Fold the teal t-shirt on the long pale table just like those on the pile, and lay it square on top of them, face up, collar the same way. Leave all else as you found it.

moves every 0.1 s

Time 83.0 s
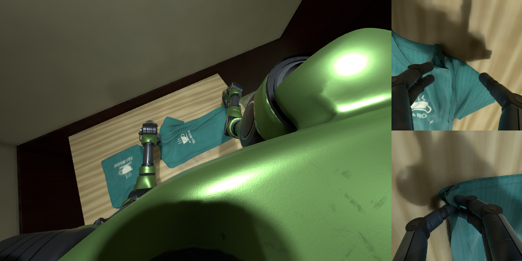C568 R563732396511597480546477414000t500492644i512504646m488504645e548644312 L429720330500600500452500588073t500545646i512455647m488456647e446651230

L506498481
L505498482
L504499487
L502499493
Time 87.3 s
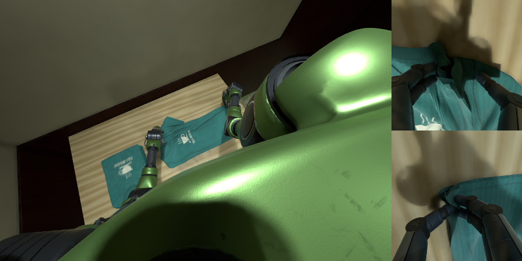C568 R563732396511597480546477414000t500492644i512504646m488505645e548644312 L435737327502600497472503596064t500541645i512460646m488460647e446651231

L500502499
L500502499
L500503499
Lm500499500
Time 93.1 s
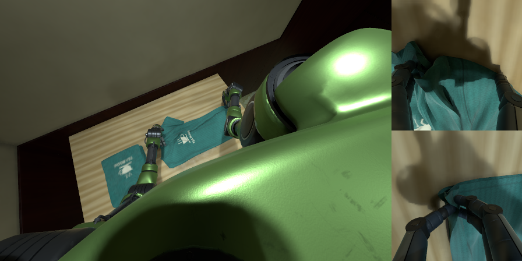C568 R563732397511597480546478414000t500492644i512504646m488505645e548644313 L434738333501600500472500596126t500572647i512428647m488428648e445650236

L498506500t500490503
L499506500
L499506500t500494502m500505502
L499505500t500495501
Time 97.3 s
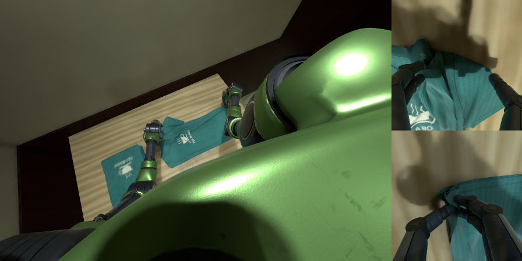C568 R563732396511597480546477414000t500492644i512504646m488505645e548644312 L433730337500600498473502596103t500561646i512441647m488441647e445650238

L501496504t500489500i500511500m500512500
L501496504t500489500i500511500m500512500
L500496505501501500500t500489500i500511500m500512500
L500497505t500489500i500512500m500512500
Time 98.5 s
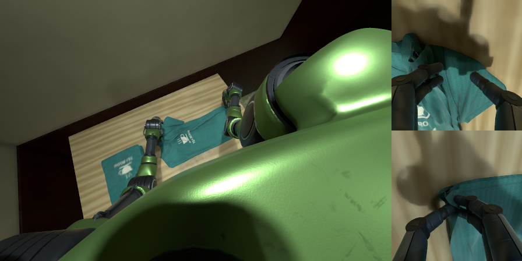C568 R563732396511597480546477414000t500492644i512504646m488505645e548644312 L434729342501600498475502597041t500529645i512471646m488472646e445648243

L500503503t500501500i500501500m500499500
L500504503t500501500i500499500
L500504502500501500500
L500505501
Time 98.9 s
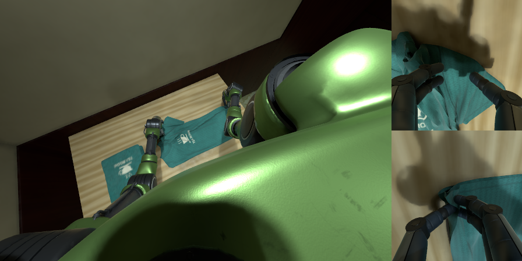C568 R563732396511597480546477414000t500492644i512504646m488505645e548644312 L434731344501600498475502597041t500530645i512471646m488471646e445648245

L500505501
L500505501
L500506500
L500506500
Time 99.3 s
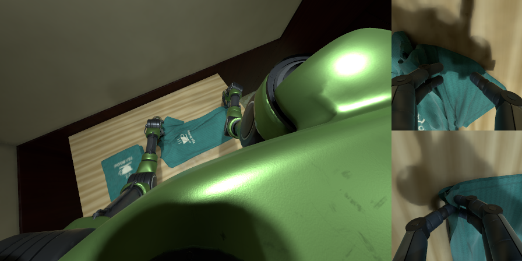C568 R563732396511597480546477414000t500492644i512504646m488505645e548644312 L435733344501600498476502597042t500530645i512471646m488471646e445647247

L500508499
L500508499
L500509499
hold
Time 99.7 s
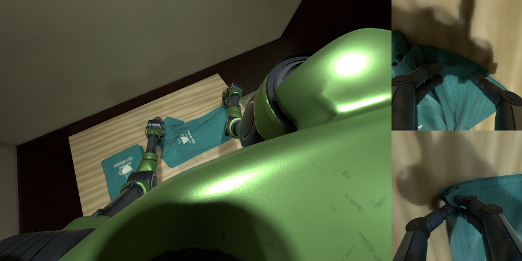C568 R563732396511597480546477414000t500492644i512504646m488505645e548644312 L435736344501600498476502597042t500530645i512471646m488471646e445647248

hold
hold
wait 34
L500500498501500500500
L500501498
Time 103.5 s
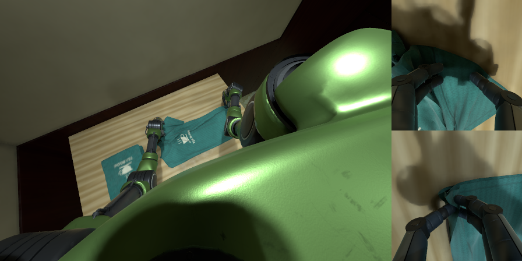C568 R563732396511597480546477414000t500492644i512504646m488505645e548644312 L435737344501600498476502597042t500530645i512471646m488471646e445647249

L500502498502500501500
hold
L500501499
L500501499500500500500
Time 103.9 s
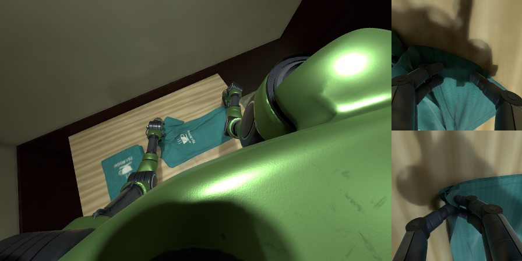C568 R563732396511597480546477414000t500492644i512504646m488505645e548644312 L435737344500600500476500597042t500530645i512471646m488471646e445647248

L500501499
L499502499
hold
Li500501500
L500502498
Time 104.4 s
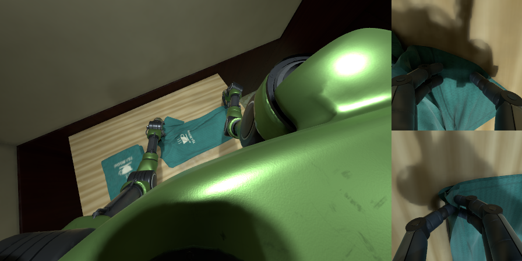C568 R563732396511597480546477414000t500492644i512504646m488505645e548645312 L435738345500600499476501597042t500530645i512470646m488471646e445647249

Lm500500501
hold
Lt500501501
hold
Li500501501
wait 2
Lt500495500i500506500m500505500
Lt500494500
Lm500505500
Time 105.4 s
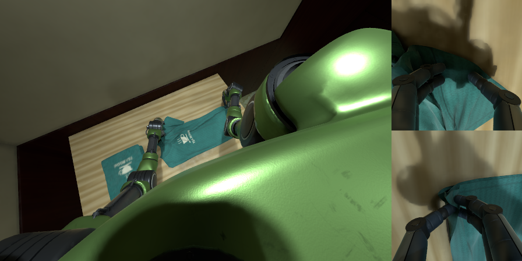C568 R563732396511597480546477414000t500492644i512504646m488505645e548644312 L435738345500600499476501597035t500526646i512474647m488474647e445647249

Lt500494500i500506500m500505500
Lt500494500m500505500
Lt500494500i500505500m500505500
Lt500494500i500506500m500505500
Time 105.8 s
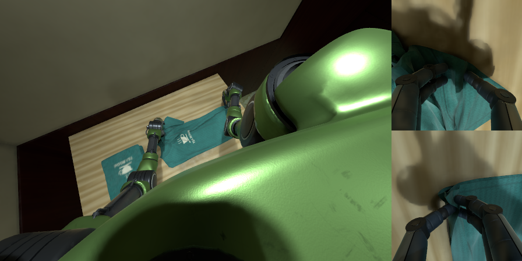C568 R563732396511597480546477414000t500492644i512504646m488505645e548644312 L435738345500600499476501597024t500520646i512477647m488479647e445647249

Lt500494500m500505500
Lt500494500i500506500m500505500
Lt500494500i500506500m500505500
Lt500494500i500506500m500505500
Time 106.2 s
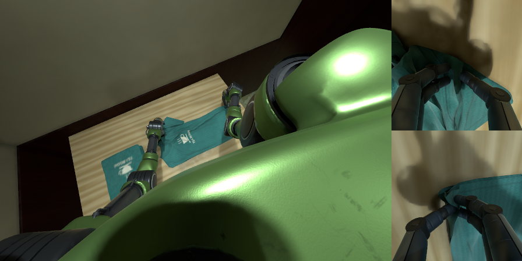C568 R563732396511597480546477414000t500492644i512504646m488505645e548644312 L435738345500600499476501597014t500513646i512481647m488484647e445647249

Lt500494500i500501500m500505500
Lt500494500m500505500
L499502499t500494500m500505500
Lt500494500m500506500
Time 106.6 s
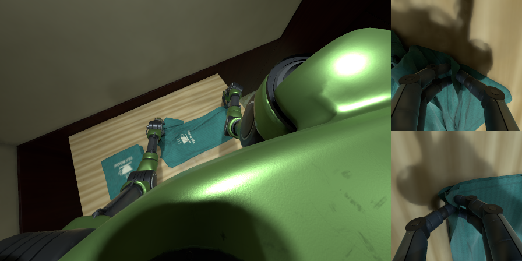C568 R563732396511597480546477414000t500492644i512504646m488505645e548644312 L435738345500600499476501597005t500507646i512481647m488487647e445647249

Lt500494500m500506500
Lm500503500
Lt500495498i500505499m500504498
L500502498t500492496i500508498m500508497
Lt500490494i500509497m500510496
Lt500491495
Li500507498m500509497
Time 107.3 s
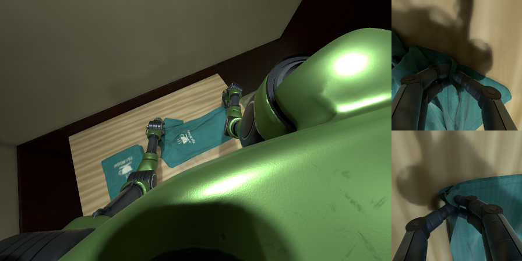C568 R563732396511597480546477414000t500492644i512504646m488505645e548644312 L435738344500600499476501597000t500503645i512484646m488489647e445647249

hold
L500502499
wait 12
L499500499
L499498499
L499496500
L499494501
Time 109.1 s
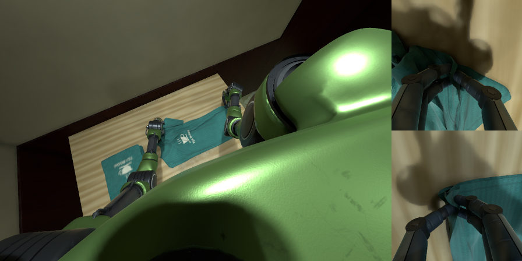C568 R563732396511597480546477414000t500492644i512504646m488505645e548644312 L435737344500600499476501597000t500502645i512485646m488488647e445647248

L499493501
L498493501
L498494502
L498494503
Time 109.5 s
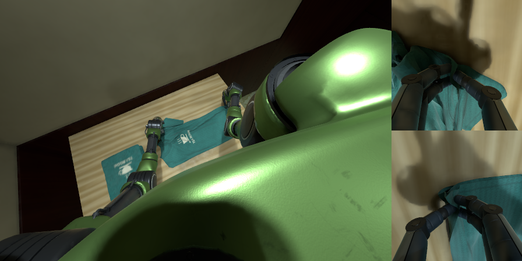C568 R563731396511597480546477414000t500492644i512504646m488505645e548645312 L434735345500600499476501597000t500502645i512484646m488488647e445647248

L497494505
L497494505
L496494506500499499500
L496494507
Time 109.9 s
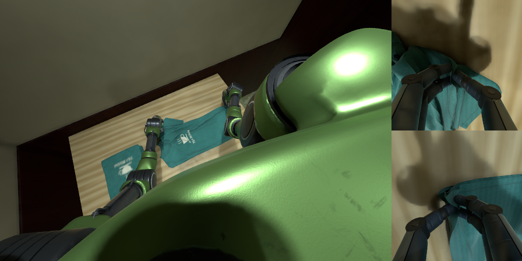C568 R563732396511597480546477414000t500492644i512504646m488505645e548644312 L433733347501600499475501597000t500502645i512484647m488488647e444646250

L495493509
L495493509
L495493510501499500500
L495493511
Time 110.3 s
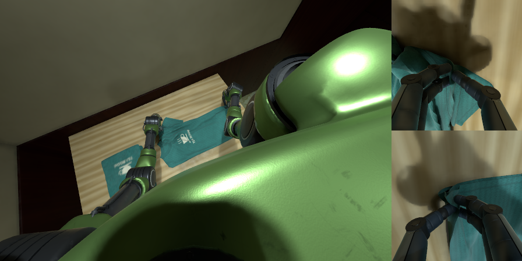C568 R563732396511597480546477414000t500492644i512504646m488505645e548644312 L431732350501600499474501597000t500500644i512485646m488487648e444645253

L495493511501499500500
L495495510500499500500
L495495509t500496498
L495495509500499500500
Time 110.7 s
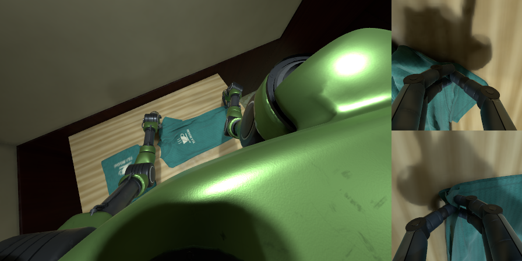C568 R563732396511597480546477414000t500492644i512504646m488505645e548644312 L430730353501600499473502596000t500498643i512488645m488486648e443644256

L496495508500499500500
L496494509
L496494509500499500500
L496495509
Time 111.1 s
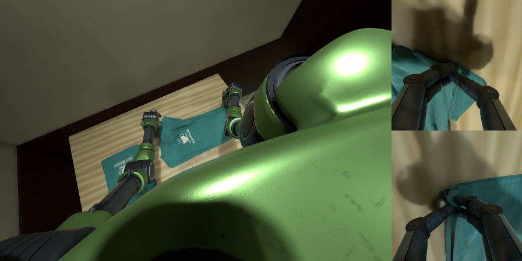C568 R563732396511597480546477414000t500492644i512504646m488505645e548644312 L428729356501600498472502596000t500497643i512488645m488489647e442642259

L496495510500499500500
L496497507
L496497505500499500500
L496496505500499500500
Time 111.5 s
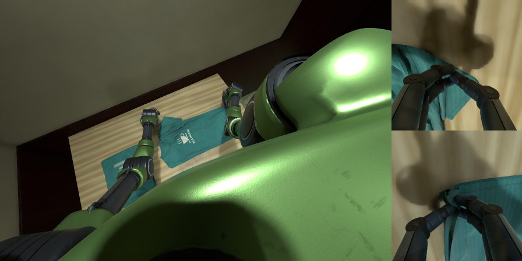C568 R563732396511597480546477414000t500492644i512504646m488505645e548645311 L427728359501600498471502596000t500497643i512488645m488491647e441640263

L496497505t500500498
L496497506500499500500t500500498
L497498506500499500500t500502500i500501500m500505498
L497497507t500503502i500498501m500502500
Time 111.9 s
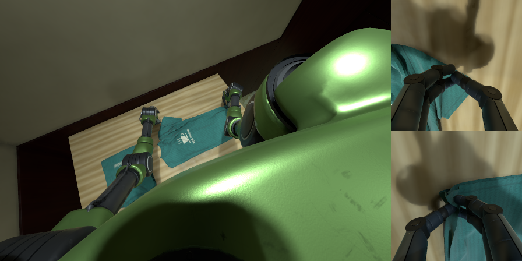C568 R563732396511597480546477414000t500492644i512504646m488505646e548645312 L426728362501600498470503595000t500500643i512489645m488492646e441638266

L497498506500499500500
L497498506m500502499
Lm500502499
hold
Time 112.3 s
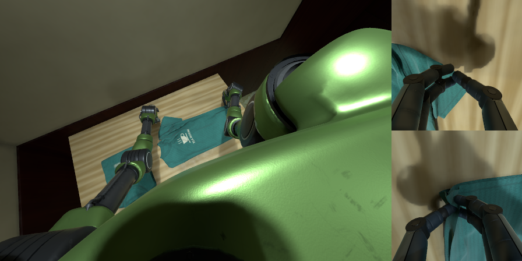C568 R563732396511597480546477414000t500492644i512504646m488505646e548645311 L425727364501600497470503595000t500501644i512487646m488493646e440636269

L499499499
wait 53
L500499498
L501499495t500504501i500498500m500498500
L503499492t500515502i500491501m500489501
L504499489t500522501i500485500m500483500
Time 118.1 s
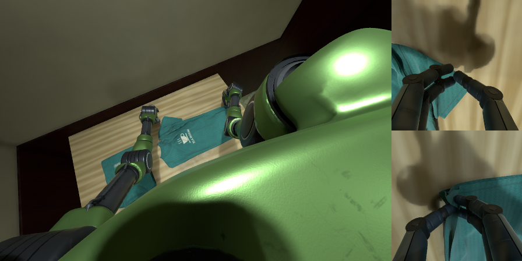C568 R563732396511597480546477414000t500492644i512504646m488505646e548645311 L425727363501600498470503595001t500506645i512485646m488490647e440637268

L505499488500501500500t500525501i500485501m500479500
L505499489t500518500i500489500
L505500488500501500500
L505500488500501500500
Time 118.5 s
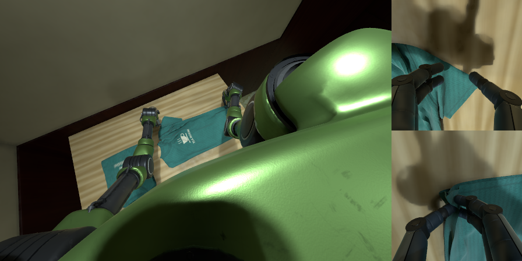C568 R563732396511597480546477414000t500492644i512504646m488505646e548645312 L427727359501600498470503595042t500530646i512470647m488471647e441640263

L505501487
L505500488500501500500
L504501487500502500500
L505501487
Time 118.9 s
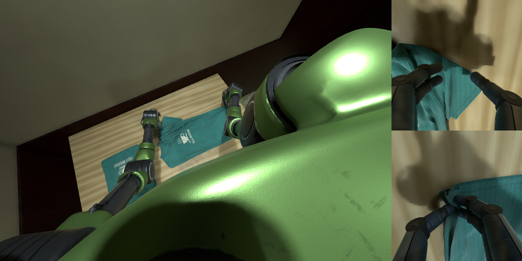C568 R563732396511597480546477414000t500492644i512504646m488505646e548645312 L429728355501600497472503596044t500531646i512470647m488469647e442642259

L505502486501502500500
L506503484
L506503484501502500500
L506504484
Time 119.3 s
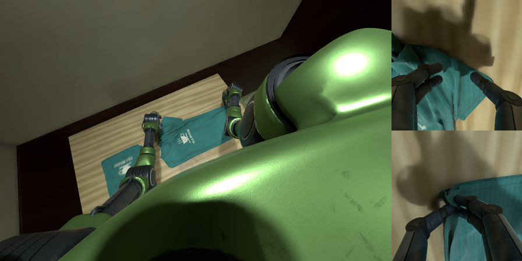C568 R563732396511597480546477414000t500492644i512504646m488505646e548645312 L431729351501600498474502596044t500531646i512470647m488469647e443645253

L505505485500502500500
L505505487
L504506489
L503506491
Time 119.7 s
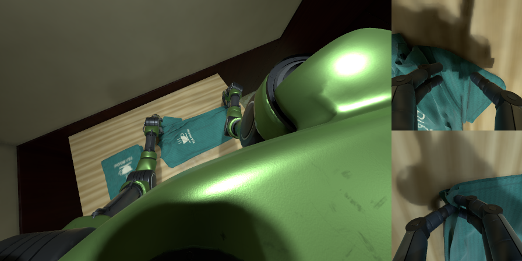C568 R563732396511597480546477414000t500492644i512504646m488505646e548644312 L433731347501600498475502597044t500531646i512470647m488469647e444647249

L502506493
L502506494
L501507495
L501507496
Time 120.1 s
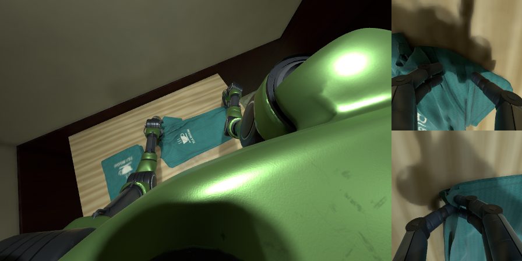C568 R563732396511597480546477414000t500492644i512504646m488505646e548644312 L433733345501600498475502597044t500531646i512470647m488469647e444647248

L500507497
hold
hold
L500500499
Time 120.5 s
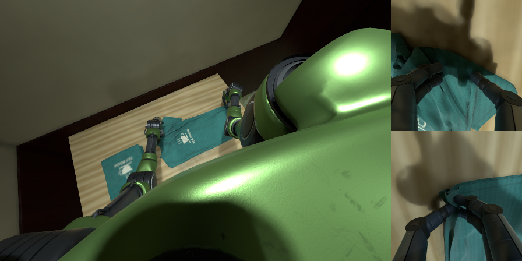C568 R563732396511597480546477414000t500492644i512504646m488505646e548644312 L434735344501600498475502597044t500531646i512470647m488469647e444647248

hold
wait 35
L500500500501500500500
L501501501
L502502502
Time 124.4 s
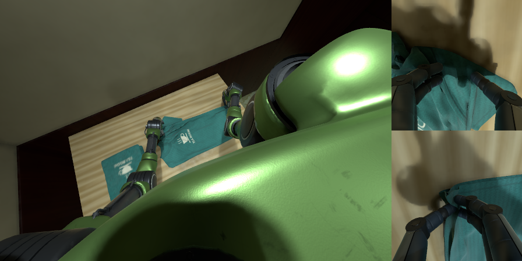C568 R563732396511597480546477414000t500492644i512504646m488505646e548644312 L434736345501600499475501597044t500531646i512470647m488469647e444647248

L502501502501500500500
L502501502
L501501501
L500501500
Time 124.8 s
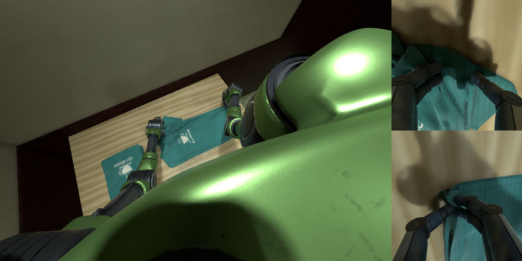C568 R563732396511597480546477414000t500492644i512504646m488505646e548644312 L435736346501600499475501597044t500531646i512470647m488469647e445646249

L500501499
L500501499
L500501499
L499501499
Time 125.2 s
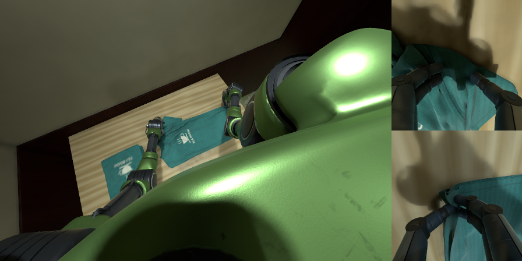C568 R563732396511597480546477414000t500492644i512504646m488505646e548645312 L435737346501600499475501597044t500531646i512470647m488469647e445646250

L499501499
L499501498
L500501498
L500502498
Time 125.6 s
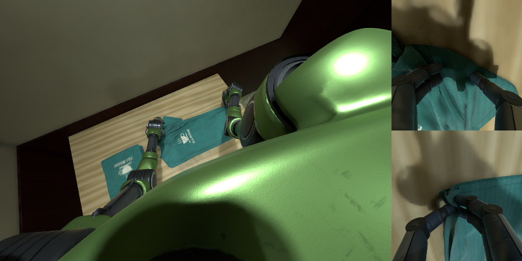C568 R563732396511597480546477414000t500492644i512504646m488505646e548644312 L434737346501600499475501597044t500531646i512470647m488470647e444646250

hold
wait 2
L500502499t500501500
hold
hold
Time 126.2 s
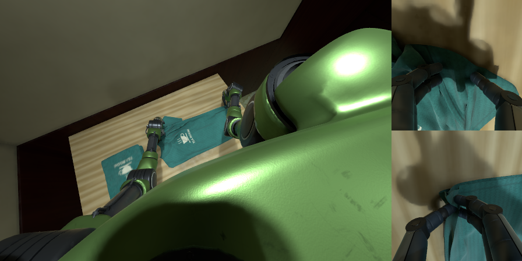C568 R563732396511597480546477414000t500492644i512504646m488505646e548644312 L434738346501600499476501597045t500531646i512469646m488469647e444646251

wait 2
Lt500495500i500505500m500505500
hold
Lt500495500
Lt500495500i500505500m500505500
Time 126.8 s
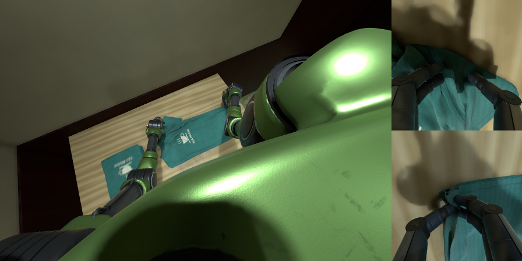C568 R563732396511597480546477414000t500492644i512504646m488505646e548644312 L434738346501600499476501597037t500527646i512472646m488473646e444646251

L499503497t500495500m500505500
Lt500495500i500505500
Lt500495500m500505500
Lt500495500i500504500m500505500
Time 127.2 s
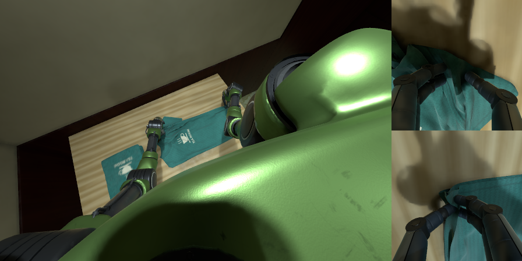C568 R563732396511597480546478414000t500492644i512504646m488505646e548644312 L434738346501600499475501597028t500521646i512476646m488477646e444646251

L500502498t500495500i500505500
Lt500495500m500505500
L500503498t500495500i500505500m500505500
Lt500495500i500505500m500505500
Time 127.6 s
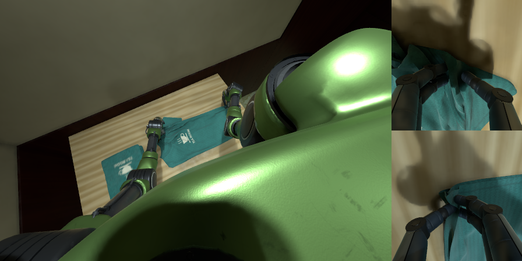C568 R563732396511597480546477414000t500492644i512504646m488505646e548644312 L434738346501600499475501597019t500516645i512478647m488480647e444646251

Lt500495500i500505500m500505500
L500502499t500495500i500505500m500505500
Lt500495500i500505500m500505500
Lt500495500i500505500m500506500
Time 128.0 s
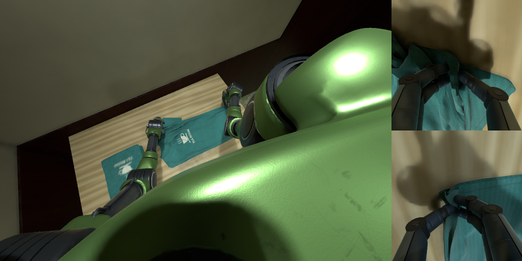C568 R563732397511597480546478414000t500492644i512504646m488505646e548644312 L434738346501600499476501597011t500510646i512481647m488482647e444646251

Lt500495500i500506500
L500502499t500495500i500501500m500502500
Lt500495500m500501499
L500502499t500495500
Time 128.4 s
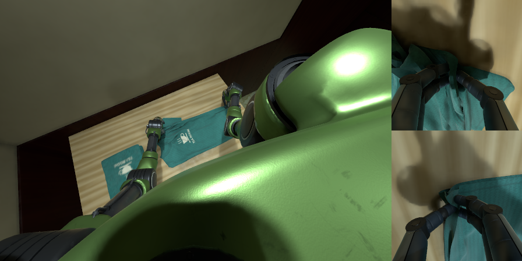C568 R563732397511597480546477414000t500492644i512504646m488505646e548644312 L434737346500600499476501597006t500505646i512481647m488483647e444646251

Lt500497499i500505499m500505499
L500501498t500495497i500508498m500508498
Lt500494496i500511497m500509498
hold
